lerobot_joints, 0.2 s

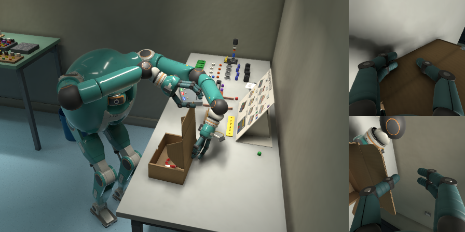R joints 131 62 -71 108 -123 60 -117, 640 -8 318, 81 40 -42, 37 19 91, 37, tips 0 -24 144, 12 30 147, -12 31 147. L joints 112 40 -71 53 -64 72 -46, 657 6 45, -3 -54 -84, 20 -83 53, 40, tips 0 29 146, 12 -28 147, -12 -28 147. Torso joints 352. Base. Camera 1321 -891 943, -56 63 -53, 73 68 3
{"right_j1.pos": 130.8, "right_j2.pos": 62.5, "right_j3.pos": -71.3, "right_j4.pos": 108.3, "right_j5.pos": -123.0, "right_j6.pos": 59.6, "right_j7.pos": -117.3, "right_grip.pos": 30, "right_thumb_x.pos": 0.0, "right_thumb_y.pos": -24.0, "right_thumb_z.pos": 143.9, "right_index_x.pos": 11.5, "right_index_y.pos": 30.4, "right_index_z.pos": 146.7, "right_middle_x.pos": -11.5, "right_middle_y.pos": 30.6, "right_middle_z.pos": 146.6, "left_j1.pos": 112.0, "left_j2.pos": 40.0, "left_j3.pos": -71.3, "left_j4.pos": 53.5, "left_j5.pos": -64.4, "left_j6.pos": 72.3, "left_j7.pos": -45.6, "left_grip.pos": 32, "left_thumb_x.pos": 0.0, "left_thumb_y.pos": 28.7, "left_thumb_z.pos": 145.6, "left_index_x.pos": 11.5, "left_index_y.pos": -28.4, "left_index_z.pos": 147.0, "left_middle_x.pos": -11.5, "left_middle_y.pos": -28.2, "left_middle_z.pos": 146.9, "t1.pos": 351.8, "forward.pos": 0.0, "left.pos": 0.0, "turn_left.pos": 0.0}

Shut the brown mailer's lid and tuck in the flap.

{"right_j1.pos": 128.8, "right_j2.pos": 64.4, "right_j3.pos": -71.3, "right_j4.pos": 113.2, "right_j5.pos": -127.2, "right_j6.pos": 59.8, "right_j7.pos": -113.5, "right_grip.pos": 40, "right_thumb_x.pos": 0.0, "right_thumb_y.pos": -38.1, "right_thumb_z.pos": 146.5, "right_index_x.pos": 11.5, "right_index_y.pos": 30.6, "right_index_z.pos": 146.7, "right_middle_x.pos": -11.5, "right_middle_y.pos": 30.9, "right_middle_z.pos": 146.6, "left_j1.pos": 112.0, "left_j2.pos": 39.7, "left_j3.pos": -71.3, "left_j4.pos": 53.0, "left_j5.pos": -64.4, "left_j6.pos": 72.5, "left_j7.pos": -45.9, "left_grip.pos": 32, "left_thumb_x.pos": 0.0, "left_thumb_y.pos": 29.0, "left_thumb_z.pos": 145.6, "left_index_x.pos": 11.5, "left_index_y.pos": -28.7, "left_index_z.pos": 146.3, "left_middle_x.pos": -11.5, "left_middle_y.pos": -28.2, "left_middle_z.pos": 147.0, "t1.pos": 351.4, "forward.pos": 0.2, "left.pos": 0.0, "turn_left.pos": 0.0}
